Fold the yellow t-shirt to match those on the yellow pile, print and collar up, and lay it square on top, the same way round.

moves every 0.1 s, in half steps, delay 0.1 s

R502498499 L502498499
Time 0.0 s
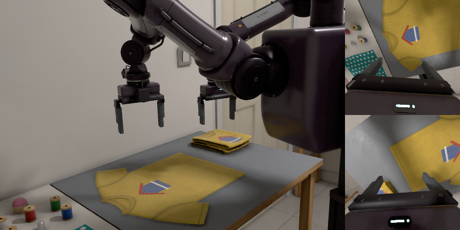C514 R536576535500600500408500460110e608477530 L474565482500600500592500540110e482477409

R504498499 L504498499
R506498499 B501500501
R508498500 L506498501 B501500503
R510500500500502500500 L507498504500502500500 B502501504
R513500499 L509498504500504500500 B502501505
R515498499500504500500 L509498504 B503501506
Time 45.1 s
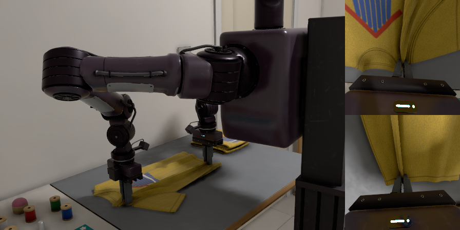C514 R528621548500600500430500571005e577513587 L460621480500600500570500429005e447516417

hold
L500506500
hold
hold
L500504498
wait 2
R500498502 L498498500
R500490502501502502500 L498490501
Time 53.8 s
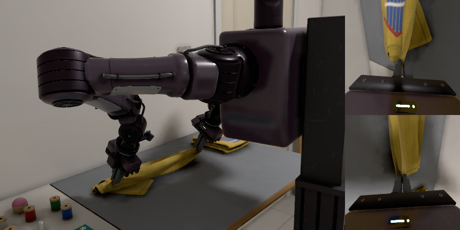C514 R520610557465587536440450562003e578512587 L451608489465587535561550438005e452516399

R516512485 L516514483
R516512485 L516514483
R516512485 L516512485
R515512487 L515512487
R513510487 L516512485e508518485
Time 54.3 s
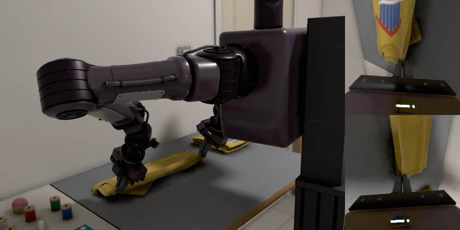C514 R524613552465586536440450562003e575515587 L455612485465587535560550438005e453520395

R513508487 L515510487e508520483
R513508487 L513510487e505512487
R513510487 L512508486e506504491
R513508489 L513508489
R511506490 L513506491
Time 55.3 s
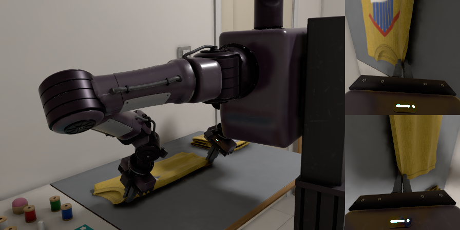C514 R529618547465587536439450562003e569520585 L461618479465587535561550438005e457524389

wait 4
R502498499500500500525 L502498499500500500523
hold
R502498499 L502496499
R504496499
L502496499
R502496499
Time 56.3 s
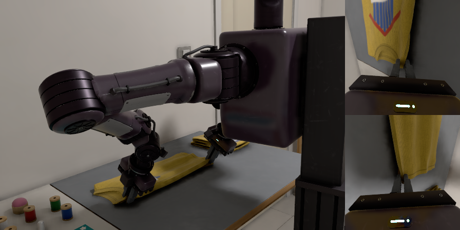C514 R529618547465587536439450562014e569520585 L461617479465587535561550438021e457524388

hold
R503496497 L504496499
R505488495499500498500 L505488495
R508480492497500497500 L506482493499500498500
R510474492495500495500 L510480494495500495500
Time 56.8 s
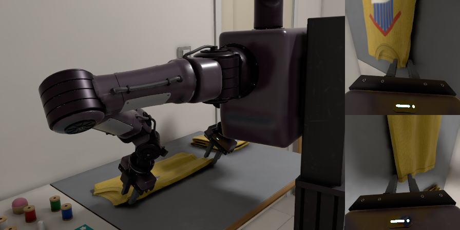C514 R530616546466587535439451562028e568519585 L461616478465587535561550438028e457524387

R508474492495502495500 L510478494495500495500
R505478495495504497500 L509480496495498495500
R501482496493508496500 L509482498495496495500
R496482499491512496500 L508482502498490493500
R490484500488516497500e512480501 L509484506498484489500
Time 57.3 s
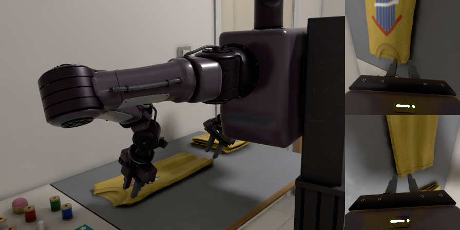C514 R531610545470590531439457567028e571514586 L463611477469590531564544437028e456522390

R482484500488520497500e504470499 L510486509498480489500
R473484500488520497504e495466495 L512486511498478489504
R467486498486520499500e494476492 L515486514498478489500
R463488499486522499508 L517486516500478490508
R461488501486524499500 L518486521501478488500
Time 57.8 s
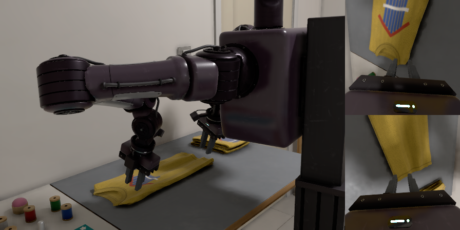C514 R524606545478594525452467581031e571507585 L466607479473593525579536450028e451519400

R461490499486522497504 L520488521499476487512
R460492496486522497500 L520490521499476487500
R460494496486524499504 L519492523499476487504
R462496495488526497500 L519494523499474487500e492488541
R466498494493526496504 L520496521501474488504e495488538
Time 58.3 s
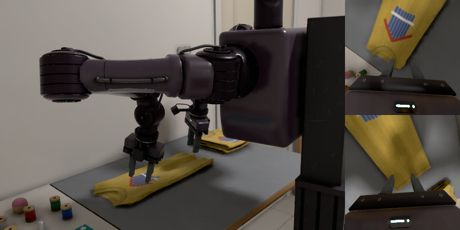C514 R513604544485598516471480594044e568507583 L470604486479596519592526470044e448516413

R466500494493528494500e462490480 L520496521500476490500e494484542
R465500493493528494504e461480476 L520498521500476492504e496480550
R464498495495528497500e464490479 L520500521499476494500e498484549
R466498494495528497504e467502482 L522498522499476494504e501486548
R466500494493528494500e466498479 L522498522499476494500e502488544
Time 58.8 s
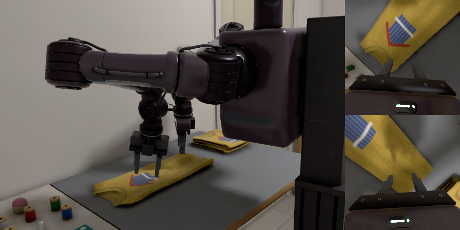C514 R502604543494599512497488599052e557505578 L475604492484598515598517493052e447512425

R466500494493528494504e465490475 L520500521499476494504e504486542
R465498493495526497500e466496477 L520500521501476494500e507490539
R465498492495526497500 L520500521501476494500
R467500492493526494500 L519500523499476494500
R467502492493526494500 L520500521499478494500
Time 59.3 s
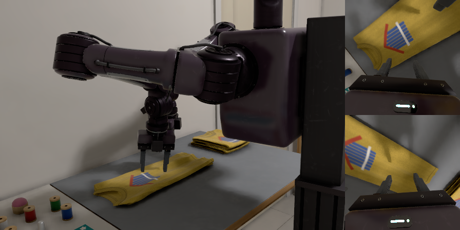C514 R492604541501600506523493597060e548504572 L480604498487599511598511517060e448509437

R469502492495526497500 L520500521499478496500
R469500492495524497500e475502477 L520500521499478496500
R471502493495522497500e470494470 L520500521501480494500
R471502491495522497500 L518502519501480494500
R471500491495522497500 L518502519499480496500
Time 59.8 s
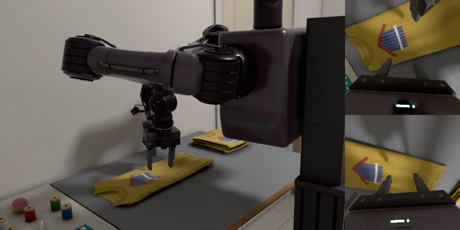C514 R483604540507600500544497590060e541506566 L485604504490599508593507536060e449510445

R473502491497522497500 L518502519499482496500
R477502494497520497500 L516502518501484496500
R477502492497518497500 L515502516501484496500
R478502490495516497500 L515502514499484496500
R481502491497516497500 L515502514499486496500
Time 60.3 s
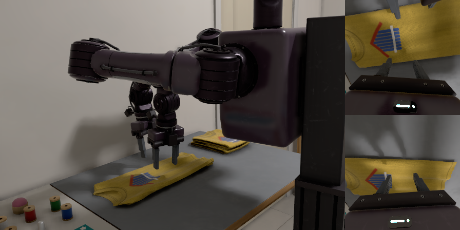C514 R475605537510599493562499578060e535510561 L489605510493600507585502553060e451513451

R483500494497514497500 L513502513500488498500
R485502494496512499500e485500478 L512502511500490498500
R493500496498508500500e491496486 L507500506500494498500
Re494504492
L502498500
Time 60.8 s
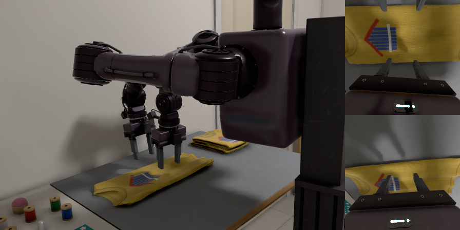C514 R470606536511599489571500570060e531511556 L492606513496600505579500562060e452515455

hold
hold
hold
R502508500 L502506499
R504516501502500500500 L502514499
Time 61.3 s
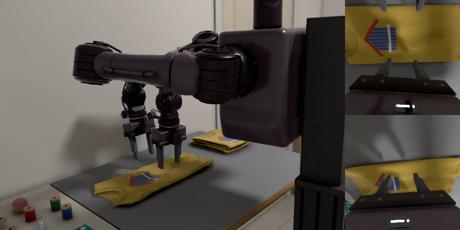C514 R470606536511599489571500570060e531511557 L492606513496600506578500562060e452514455

R504520501 L502520500
R504522501 L502524500
R504526501501500502500 L502526500e504510509
R504528499 L502528500
R504526501 L502526500
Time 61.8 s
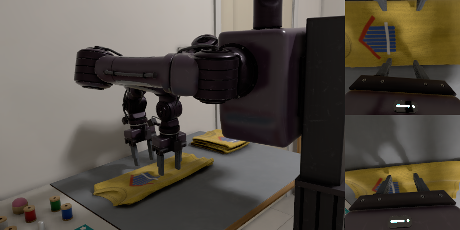C514 R470613536510599490571500570060e531515556 L492613513496600506578500562060e452517456

R502524500 L504524501
R502522500 L502520500
R502516500501500502500 L502516499
L502510499
R504500499
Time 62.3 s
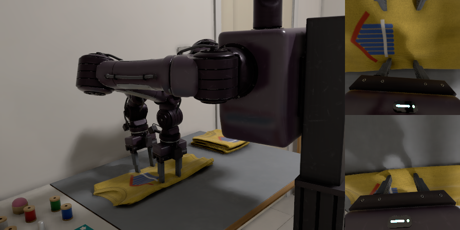C514 R470619536510599491571500570060e530519556 L492619513496600506578500562060e453521457

hold
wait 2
R502500499 L502500500
R502502499 L502502500
R502504499 L502504499
L502504499
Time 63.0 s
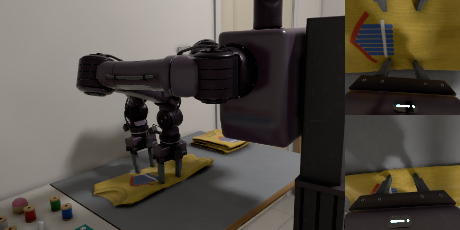C514 R470620536509599491572500570060e530519556 L492620513496600506578500562060e453522457

R504502499 L502504500
R504502499 L502504500
R504504499 L502504499
L502504499
R502504499
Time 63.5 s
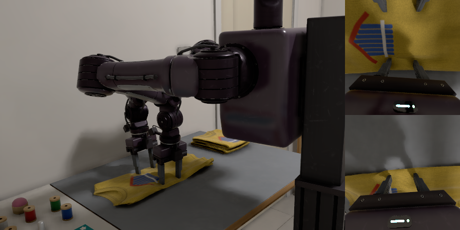C514 R470620536509599491572500570060e530519556 L492620513495600506578500562060e453522458

L502506499
hold
R504506499
hold
R502504499
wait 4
R504504499500500500493 L502504499500500500493
hold
L502506499
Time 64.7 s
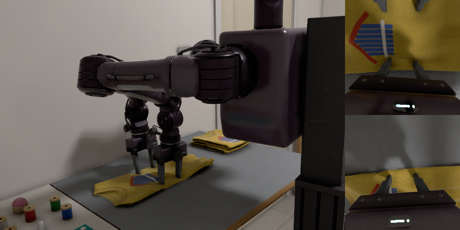C514 R470620536509599491572500570060e530519556 L492620513495600506578500562060e453522458

R502504499500500498504
hold
hold
R504504499500500500495 L500506498500500500495
R502504499 L499506498
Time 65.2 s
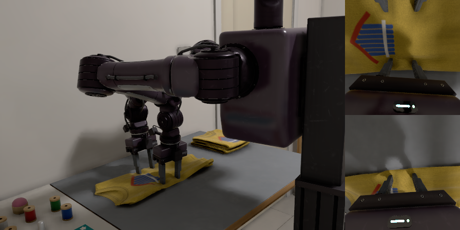C514 R470620536509599491572500570054e530520556 L492620513495600506578500562049e453522458

R499504496500500500490 L497506495500500500494
R498504493 L496504493
R498504493500498500490 L496506493498498500494
R499504496500500498492 L496506493
R498504493498500500490 L496506493500500500495
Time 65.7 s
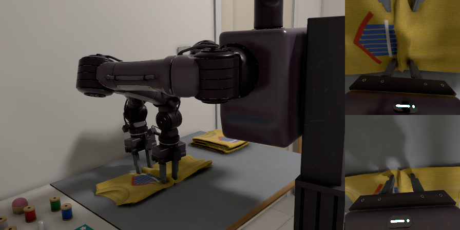C514 R469620535509599491571500570037e530520555 L491620513495600505578500563037e453522457

L494506492
R499504496500500500492 L496506493500500500494
R498506493 L496506493
R498506493500500498495 L496506493500500500494
R498504493 L494506492
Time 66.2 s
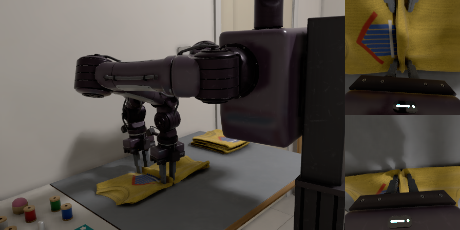C514 R468620534509599490572500570021e529520554 L490620512495600506578500562021e452522455

R498504493500500500495 L494506492498500500495
R498506493 L494506492
R499506494500500500494 L496506493500500502494
R498506493 L496506493
R498506493500500500496 L494506492498500500496
